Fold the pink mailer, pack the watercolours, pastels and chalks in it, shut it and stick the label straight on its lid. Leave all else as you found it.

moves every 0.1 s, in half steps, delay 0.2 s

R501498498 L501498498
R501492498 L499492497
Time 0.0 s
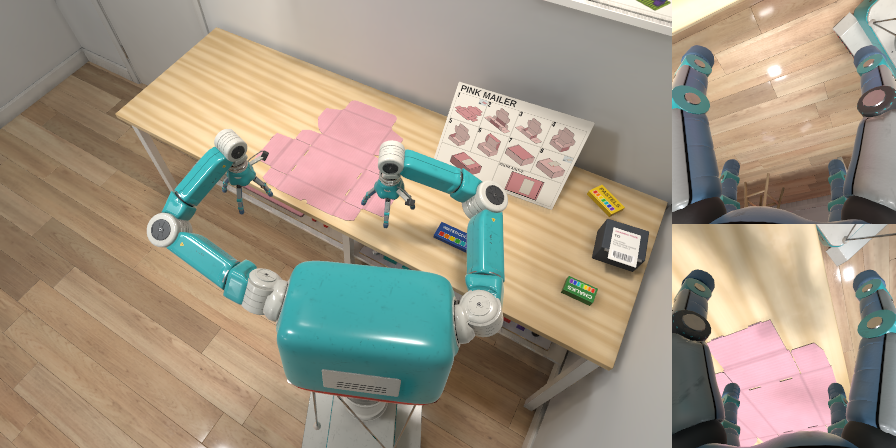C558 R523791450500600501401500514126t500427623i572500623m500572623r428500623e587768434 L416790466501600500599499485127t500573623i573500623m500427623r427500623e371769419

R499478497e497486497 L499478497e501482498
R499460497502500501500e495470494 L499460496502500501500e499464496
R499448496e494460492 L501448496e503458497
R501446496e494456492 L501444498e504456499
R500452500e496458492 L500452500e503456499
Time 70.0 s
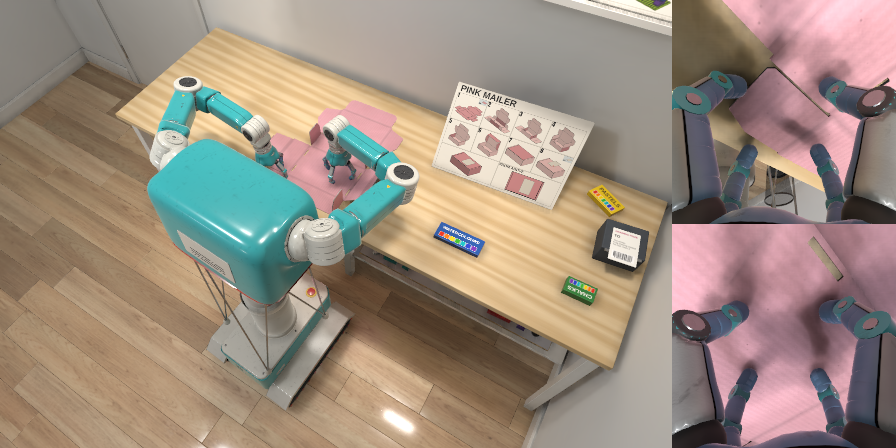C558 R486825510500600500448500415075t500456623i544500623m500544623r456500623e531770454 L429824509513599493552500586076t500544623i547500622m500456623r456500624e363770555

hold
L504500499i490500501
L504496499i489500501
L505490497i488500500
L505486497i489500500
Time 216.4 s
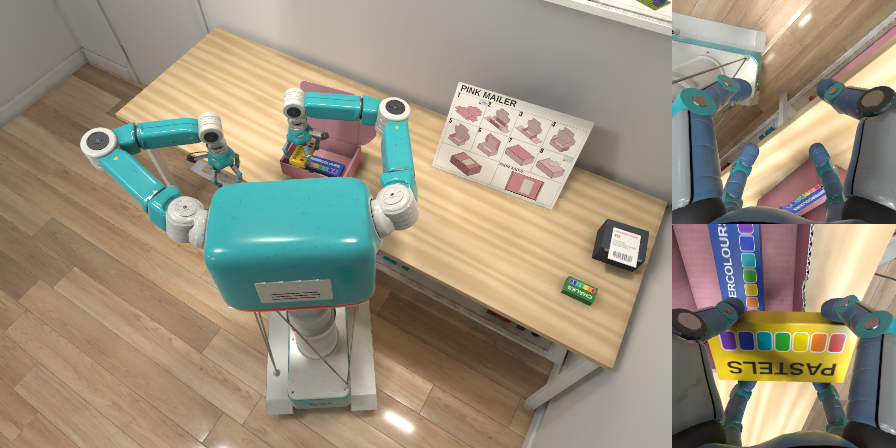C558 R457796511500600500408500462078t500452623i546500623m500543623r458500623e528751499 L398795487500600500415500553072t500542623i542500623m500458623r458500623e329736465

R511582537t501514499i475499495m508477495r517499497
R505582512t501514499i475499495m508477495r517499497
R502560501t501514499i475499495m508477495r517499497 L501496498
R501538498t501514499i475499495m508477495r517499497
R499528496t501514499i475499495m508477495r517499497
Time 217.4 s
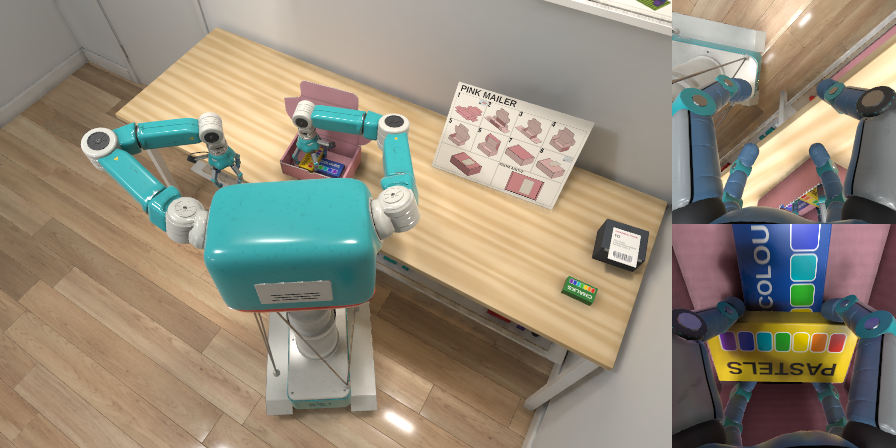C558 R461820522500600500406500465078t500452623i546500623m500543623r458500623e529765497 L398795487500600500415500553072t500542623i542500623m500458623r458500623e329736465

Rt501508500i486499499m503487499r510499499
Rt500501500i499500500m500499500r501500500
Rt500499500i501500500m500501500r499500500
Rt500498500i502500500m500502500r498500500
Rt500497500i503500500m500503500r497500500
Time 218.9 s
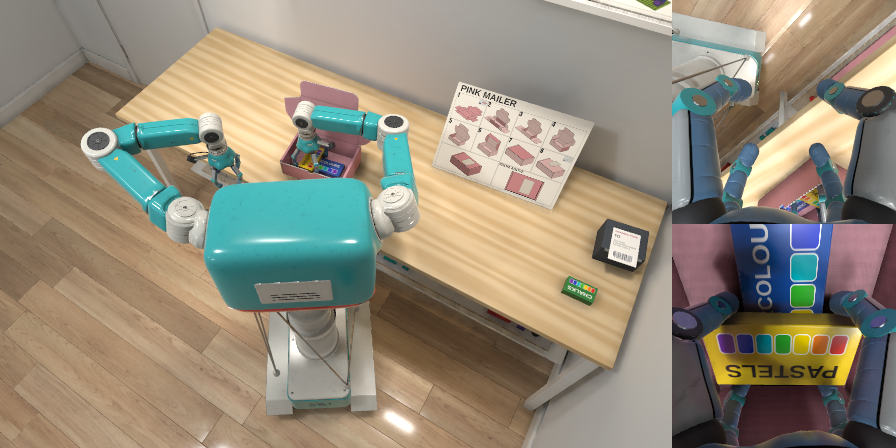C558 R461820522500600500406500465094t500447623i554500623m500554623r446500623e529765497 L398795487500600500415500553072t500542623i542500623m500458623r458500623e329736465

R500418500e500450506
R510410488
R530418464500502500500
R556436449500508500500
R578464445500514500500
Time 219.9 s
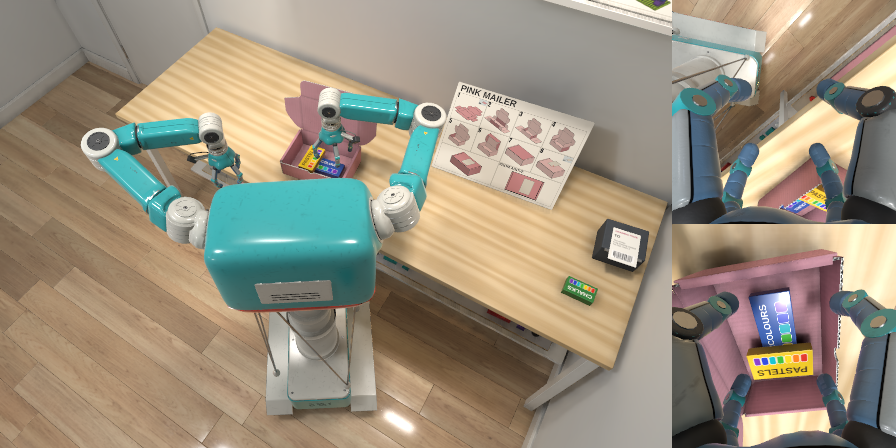C558 R487795505500600500402500482094t500447623i554500623m500554623r446500623e558753492 L398795487500600500415500553072t500542623i542500623m500458623r458500623e329736465

R595492446499522497500
R596492449499520497500
R597492451498520499500e587472417
R600492456500522500500
R601494461500522500500
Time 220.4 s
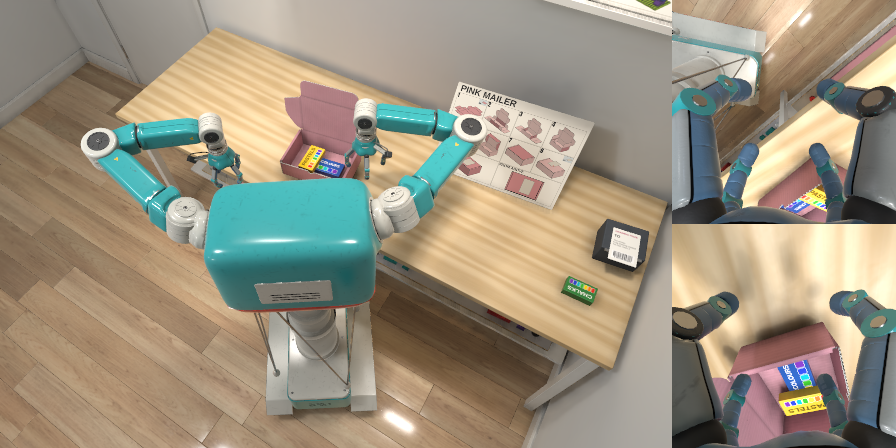C558 R511794493500600500400500500094t500447623i554500623m500554623r446500623e578751479 L398795487500600500415500553072t500542623i542500623m500458623r458500623e329736465

R602494463498522499500
R604494470498520499500
R607494475500520500500
R607496480500522500500
R607496481501522498500
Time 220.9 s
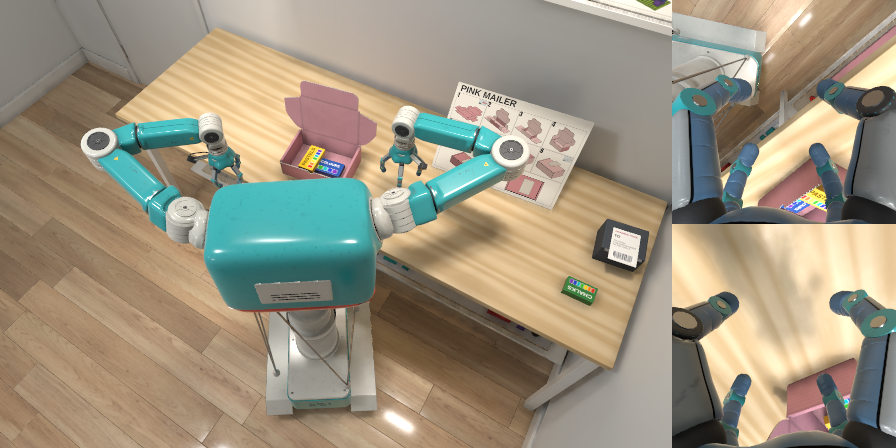C558 R538794483500600500402500520094t500447623i554500623m500554623r446500623e598740448 L398795487500600500415500553072t500542623i542500623m500458623r458500623e329736465

R607496481501520498500
R607496480500520500500
R607496475500522500500e476452423
R606496471501522498500e475462433
R603496466501522498500e474468443
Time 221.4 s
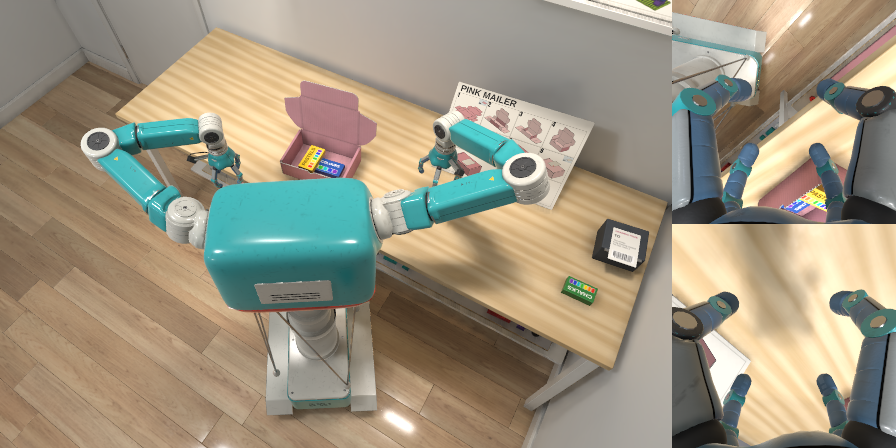C558 R567794478499600500408500539094t500447623i554500623m500554623r446500623e598722417 L398795487500600500415500553072t500542623i542500623m500458623r458500623e329736465

R603496461500522500500
R599496458500522500500
R598496456498520499500
R599496454499520497500
R597496451501522498500
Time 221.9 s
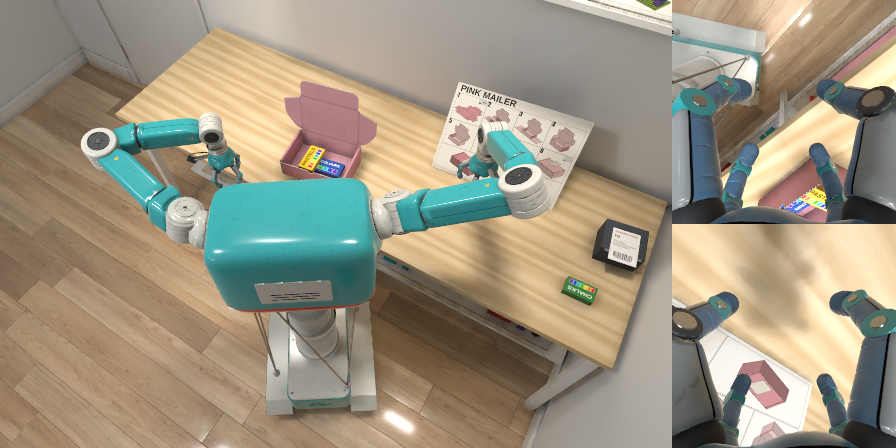C558 R595794469499600500418499557094t500447623i554500623m500554623r446500623e591713402 L398795487500600500415500553072t500542623i542500623m500458623r458500623e329736465

R597496451500522500500
R596496449500520500500
R595496446501520498500
R592496441501522498500
R585496437498522499500
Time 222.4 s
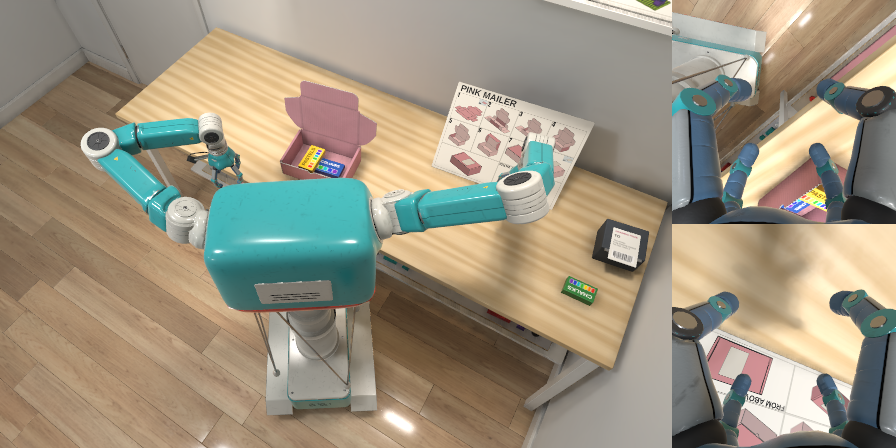C558 R621794456499600500430499572094t500447623i554500623m500554623r446500623e589712398 L398795487500600500415500553072t500542623i542500623m500458623r458500623e329736465

R581498429498522499500
R577496424501522498500
R570496417501522498500
R563496413500520500500
R558498409500520500500
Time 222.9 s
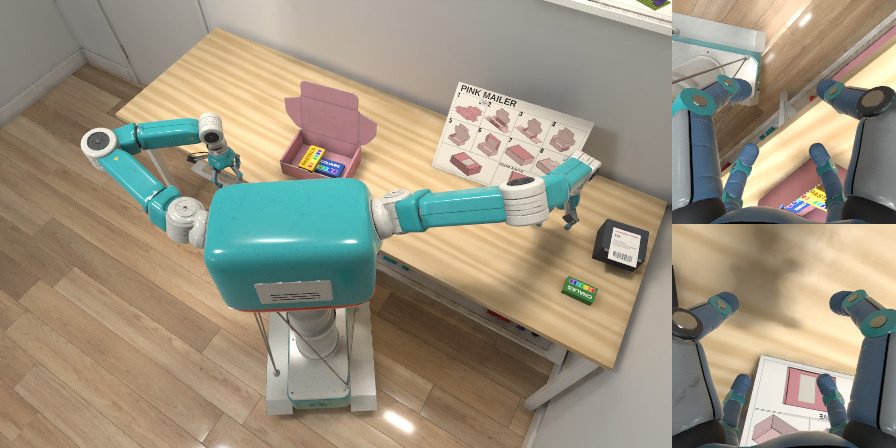C558 R644794437500600500446500584094t500447623i554500623m500554623r446500623e590714396 L398795487500600500415500553072t500542623i542500623m500458623r458500623e329736465

R549500404498522499500
R538504399498522499500
R527508395501522498500
R517510392501522498500
R511510392500522500500
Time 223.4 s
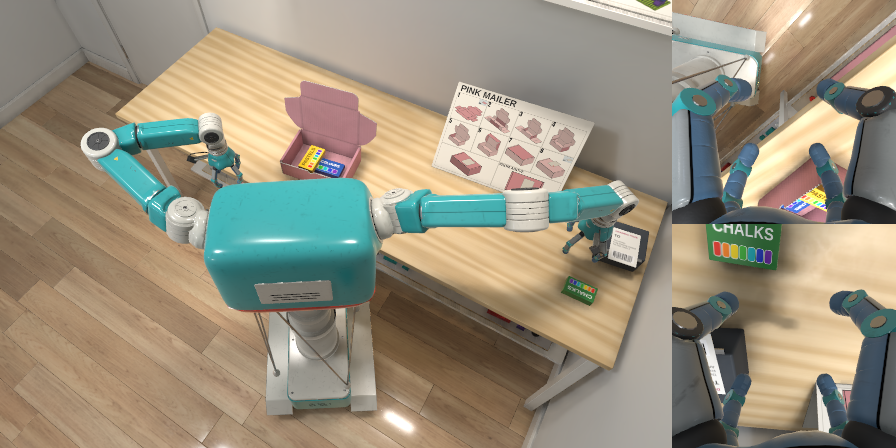C558 R657795412500600500464500593094t500447623i554500623m500554623r446500623e591718394 L398795487500600500415500553072t500542623i542500623m500458623r458500623e329736465

R506508414500516500500
R504502455498508499500
hold
hold
hold
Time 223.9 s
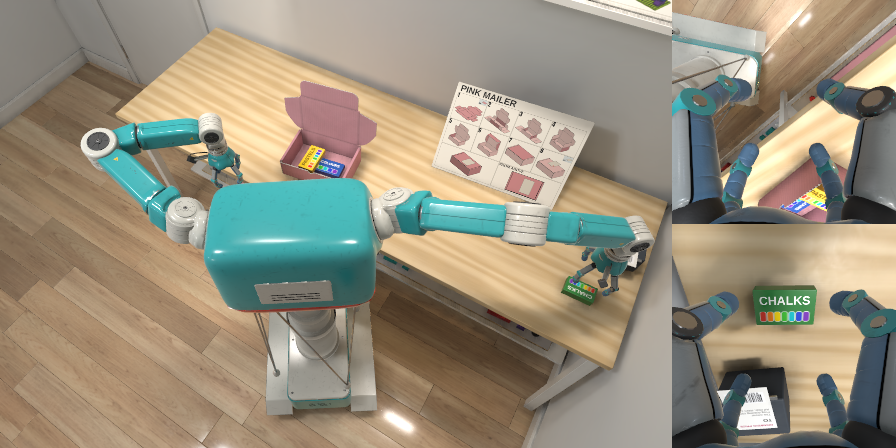C558 R660797391500600500478500598094t500447623i554500623m500554623r446500623e591722387 L398795487500600500415500553072t500542623i542500623m500458623r458500623e329736465

hold
hold
R499498502
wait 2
R501536503t500496500i503500500m500503500r497500500
R503574505500498500500t500488500i512500500m500512500r488500500
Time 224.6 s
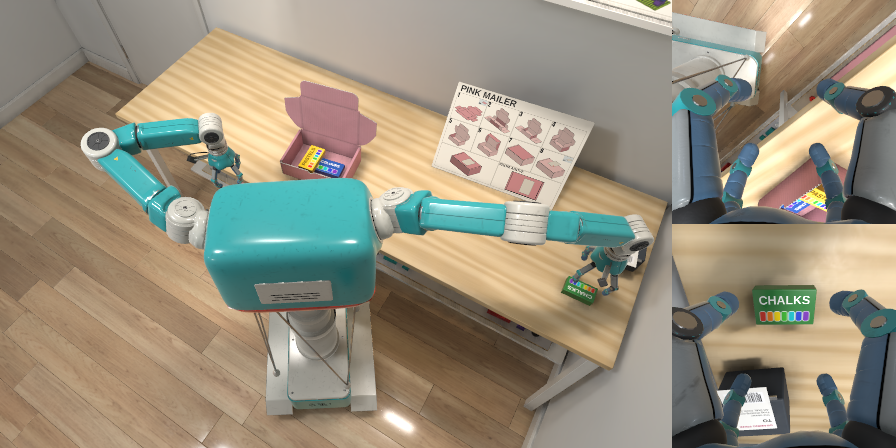C558 R660797392500600500478500598094t500447623i554500623m500554623r446500623e591722388 L398795487500600500415500553072t500542623i542500623m500458623r458500623e329736465

R504586508t500488500i512500500m500512500
R503574505500498500500
R501558503e510544495
R502548501e502554475
R499544497r499500500e497564463
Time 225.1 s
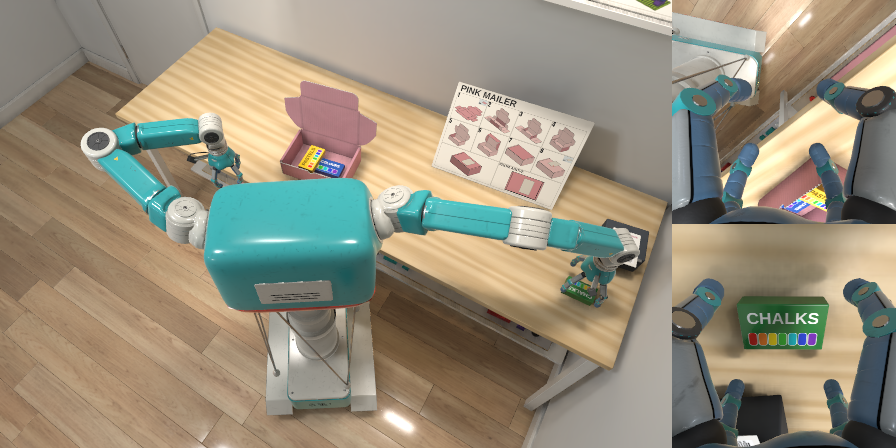C558 R660816393500600500476500597118t500434623i565500623m500565623r435500623e595730389 L398795487500600500415500553072t500542623i542500623m500458623r458500623e329736465

R499540497e495558471
R500524500e498536487
R501506498
R499498497
hold
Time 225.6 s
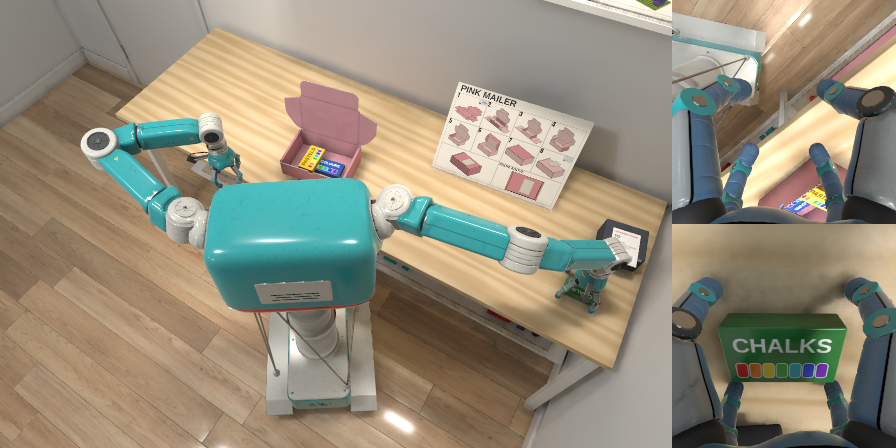C558 R661826394500600500476500597119t500434623i566500623m500566623r434500623e594744383 L398795487500600500415500553072t500542623i542500623m500458623r458500623e329736465

Rt500505500i496500500m500496500r505500500
Rt500513500i488500500m500488500r513500500
Rm500488500
Rt500508500i489500500m500489500r512500500
Rt500504500i489500500m500488500r512500500
Rt500504500i488500500m500488500r512500500
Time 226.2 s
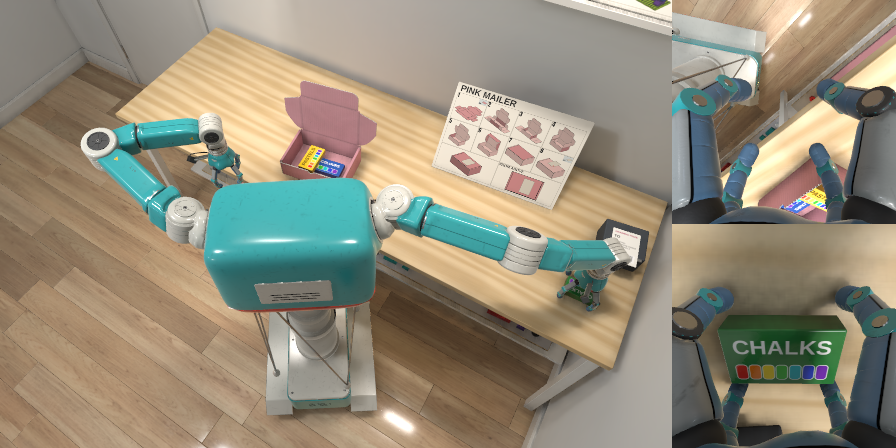C558 R660826393500600500476500597099t500444623i557500623m500556623r444500623e594744383 L398795487500600500415500553072t500542623i542500623m500458623r458500623e329736465

Rt500505500i489500500m500488500r512500500
Rt500507500i488500500m500488500r512500500
Rt500508500i501500500m500501500r508500500
Rt500499500i496500499m500496499r503500499
Rt500505500i485500497m500485497r513500497
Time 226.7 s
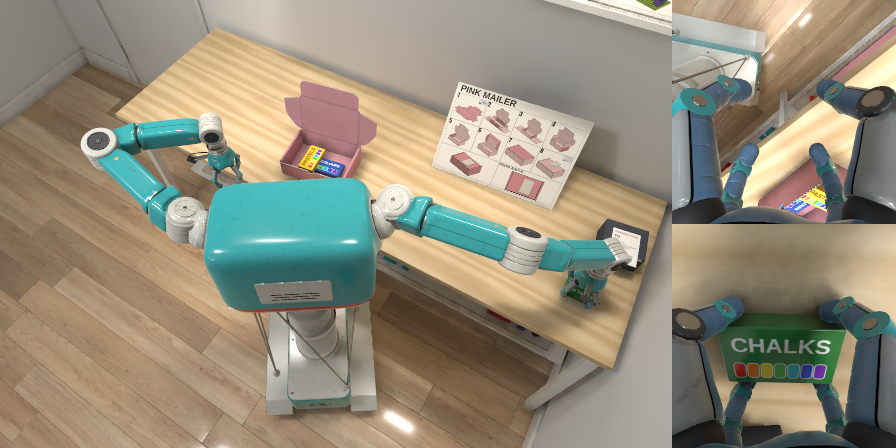C558 R660826393500600500476500597078t500452623i544500624m500543624r459500623e594744383 L398795487500600500415500553072t500542623i542500623m500458623r458500623e329736465

Rt500512499i475500494m500475494r522500494
Rt500516498i473500493m500474493r524500493
Ri474500494r523500494
hold
hold
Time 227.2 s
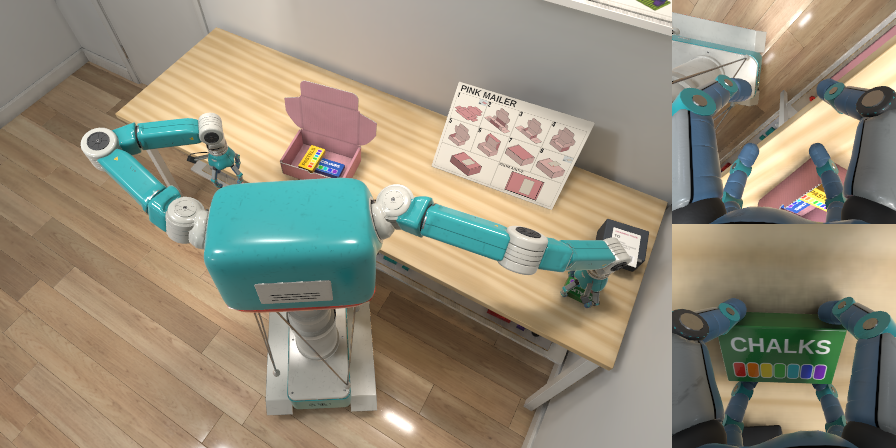C558 R660826393500600500476500597074t500453623i543500623m500541623r461500623e594744383 L398795487500600500415500553072t500542623i542500623m500458623r458500623e329736465

R500494500m501476494
R500482500
R500466500
R500442500
R500430500
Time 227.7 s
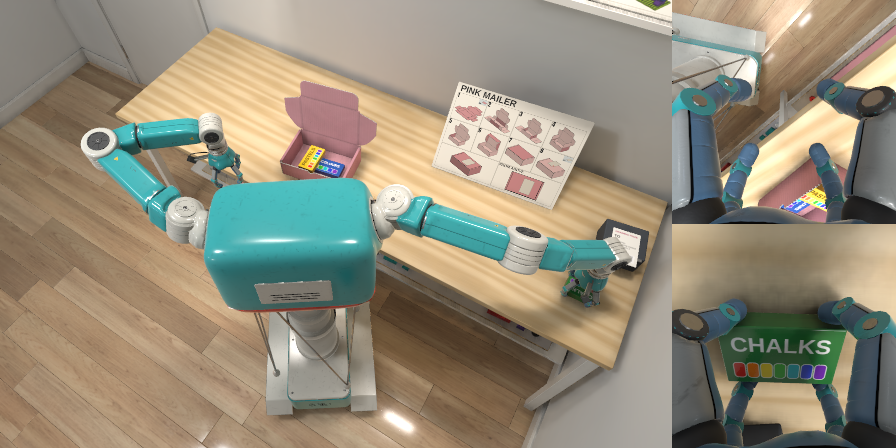C558 R660825393500600500476500597074t500454623i543500623m500541623r462500623e594743383 L398795487500600500415500553072t500542623i542500623m500458623r458500623e329736465

R500450500
R500480500m501476494
Rm501476494
Rm502476494
R499490502500498500500m502476494
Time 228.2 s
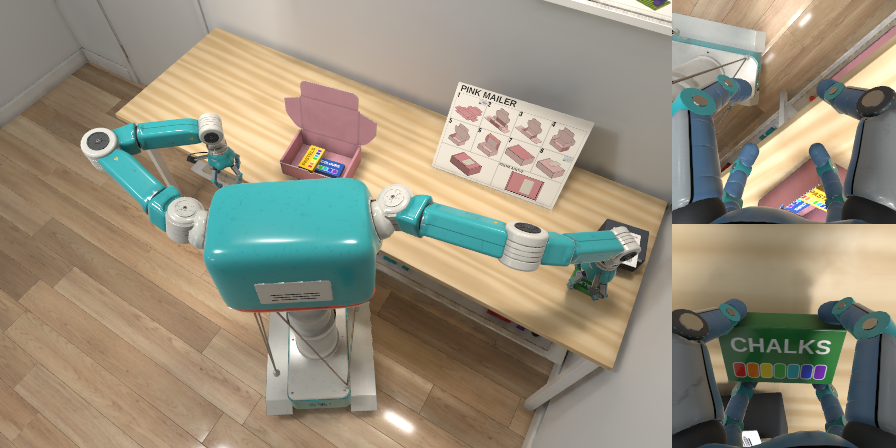C558 R660813393500600500476500597074t500454623i543500623m500541623r462500623e592737381 L398795487500600500415500553072t500542623i542500623m500458623r458500623e329736465

R501456517500490500500m502476494
R499420535500482500500m502476494
R494414559500478500500m502476494
R490430579500476500500m502476494
R483456593500474500500m502476494
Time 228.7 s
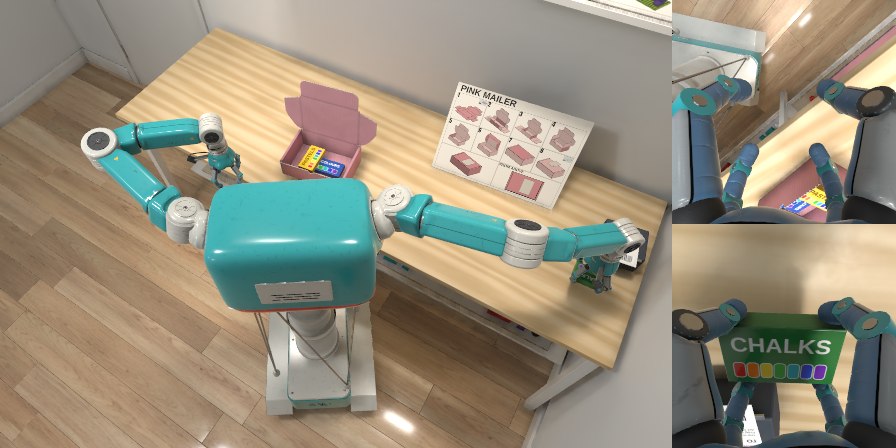C558 R660805397500600500470500595074t500454623i543500623m500541623r462500623e592733382 L398795487500600500415500553072t500542623i542500623m500458623r458500623e329736465

R475474599499476502500m502476494
R462486599501478503500m502476494
R451492596502476501500m502476494
R442494591500476500500m503476494
R435494584500478500500m503476494
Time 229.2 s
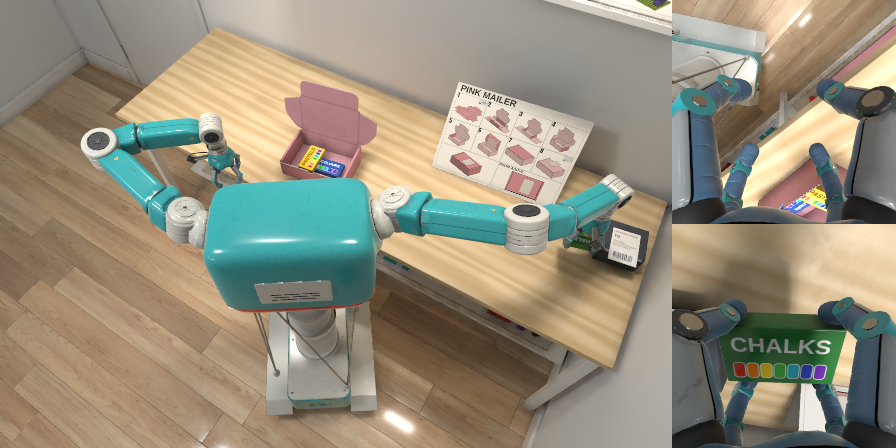C558 R653794424500600500447500585074t500454623i543500623m500541623r462500623e592726387 L398795487500600500415500553072t500542623i542500623m500458623r458500623e329736465

R430496581502478501500m503476494
R425496577502478501500m503476494
R419496571500476500500m503476494
R414496565500476500500m503476494
R408496557501478503500m503476494
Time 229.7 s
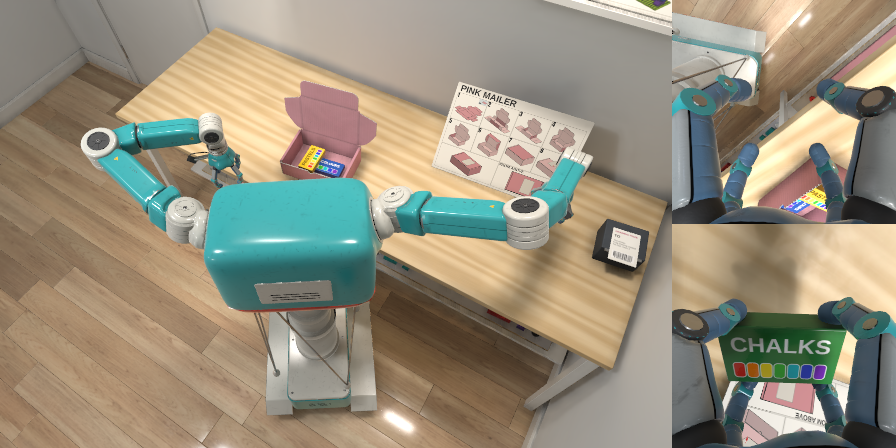C558 R636793445500600500432500573074t500454623i543500623m500541623r462500623e592723389 L398795487500600500415500553072t500542623i542500623m500458623r458500623e329736465

R406496552501478503500m503476494
R405496549500476500500m503476494
R403496547500476500500m504476494
R403496547499478502500m504476494
R401498546499478502500m504476494e516510535
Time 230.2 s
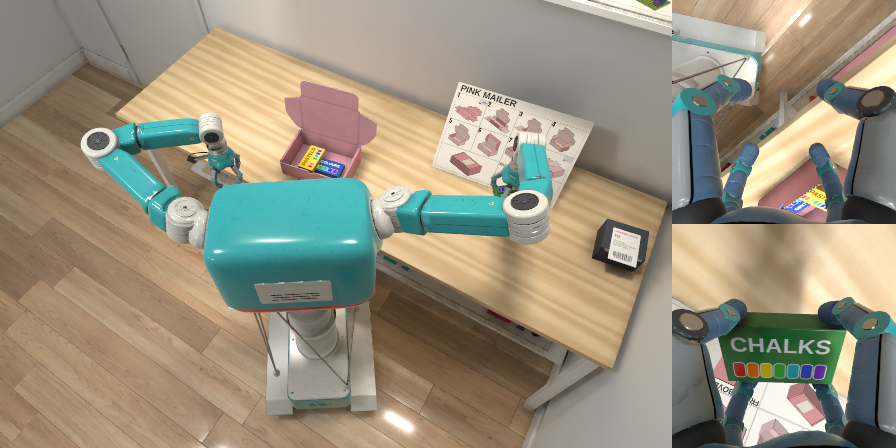C558 R611793460501600500417500556074t500454623i543500623m500541623r462500623e593722392 L398795487500600500415500553072t500542623i542500623m500458623r458500623e329736465

R402498544502478501500m504476494e518512541
R401496540502478501500m504476494e516508547
R398496537499478502500m504476494e519512559
R395498532499476502500m504476494
R397496528500476500500m504476494
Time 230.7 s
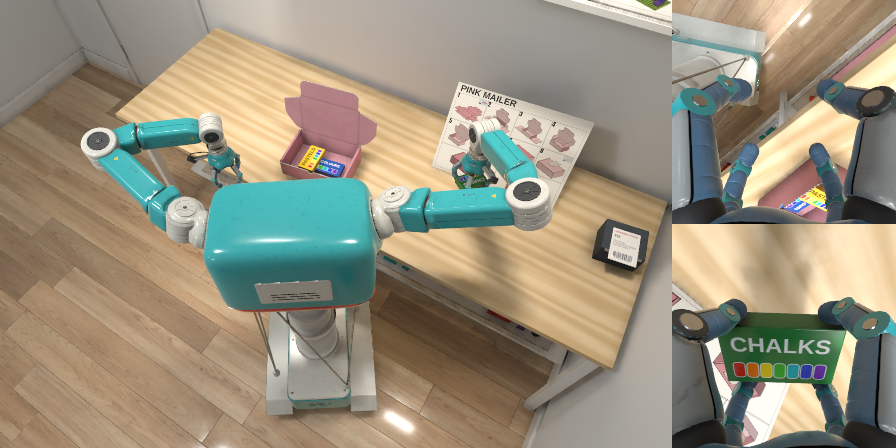C558 R585793472501600500408500538074t500454623i543500623m500541623r462500623e597724402 L398795487500600500415500553072t500542623i542500623m500458623r458500623e329736465

R394498523500478500500m504476494r522500494
R393498519501478503500m504476494
R393498514501476503500m504476494
R393496512500476500500m504476494
R393498514500478500500m505476494
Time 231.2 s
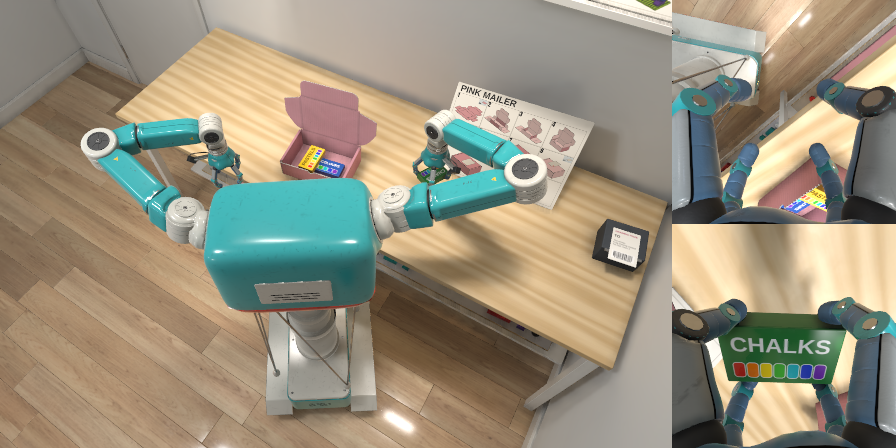C558 R556793480500600500402500517074t500454623i543500623m500541623r462500623e600727423 L398795487500600500415500553072t500542623i542500623m500458623r458500623e329736465

R393498514499478502500m505476494r521500494
R391498514499478502500m505476494e452514623
R392498516500478500500m505476494e438508621
R393498519500478500500m505476494
R393500519501476503500m505476494
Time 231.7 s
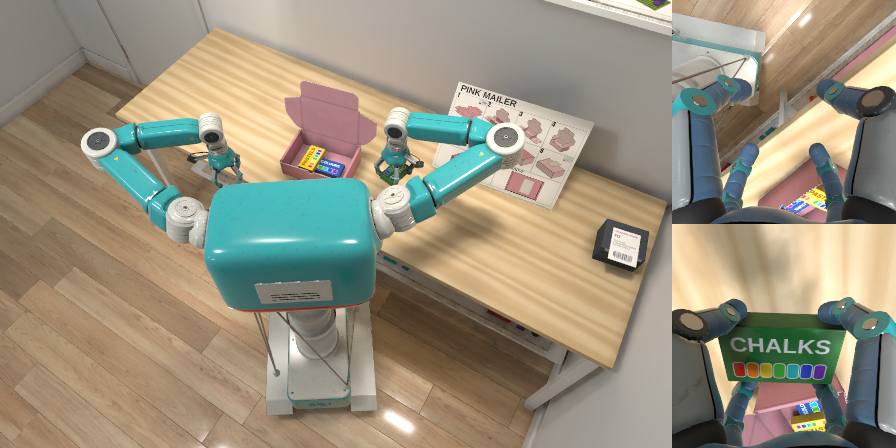C558 R527794483500600500400500496073t500454623i543500623m500541623r462500623e593732455 L398795487500600500415500553072t500542623i542500623m500458623r458500623e329736465

R393500519501476503500m505476494
R393498519500478500500m505476494
R393498520500478500500m505476494
R395500521500478500500i475500495m505476494e397504560
R395500519502478501500m505476494e394502548
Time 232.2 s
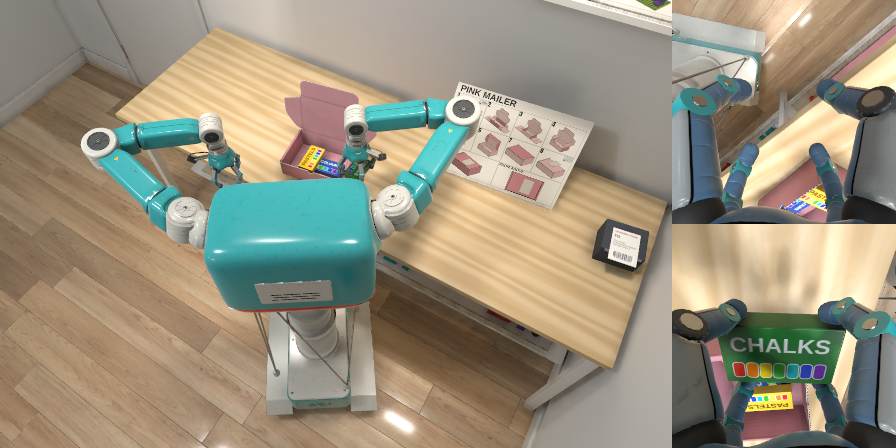C558 R498794489500600500403500475073t500454623i543500623m500541623r462500623e570736483 L398795487500600500415500553072t500542623i542500623m500458623r458500623e329736465

R395500519501476503500m505476494e396506538
R395500521501476503500m505476494e396510530
R395498521502478501500m505476494r520500495e398508522
R402498519500480500500m505476494e405508514
R438498510499486502500m505476494e442500505
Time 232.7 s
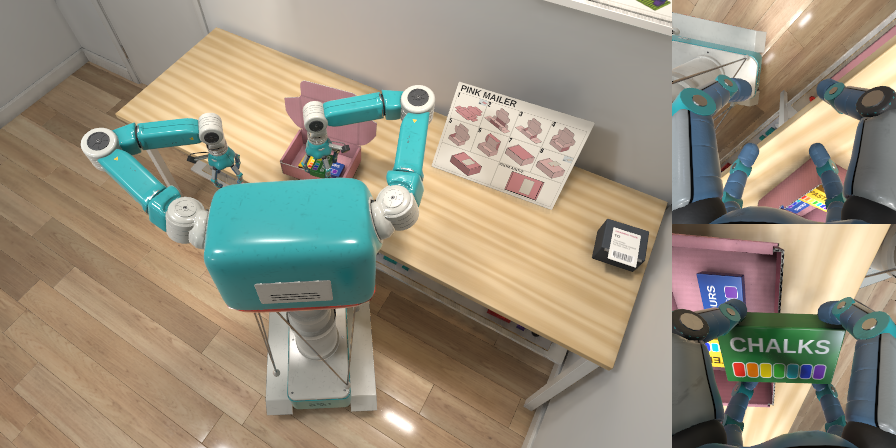C558 R469795495500600500411500455073t500454623i543500623m500540623r462500623e541738496 L398795487500600500415500553072t500542623i542500623m500458623r458500623e329736465

R480498502m505476494e483500501
Rm505476494
Rm506476494
Rm506476494
Rm506476494
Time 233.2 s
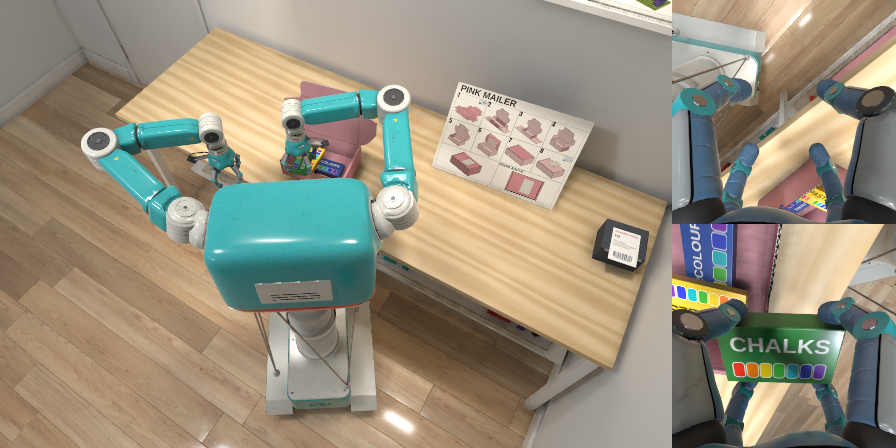C558 R455796497500600499416500446073t500454623i543500623m500540623r462500623e528738497 L398795487500600500415500553072t500542623i542500623m500458623r458500623e329736465

Rm506476494
Rm506476494
Rm506476494
Rm506476494
Rm506476494
Rm506476494
Rm506476494 B501500495
Rm506476494r519500495 B505500482
R501496498t501514498m506476494 B509500463
Rt501514498m506476494 L503498503 B512499448
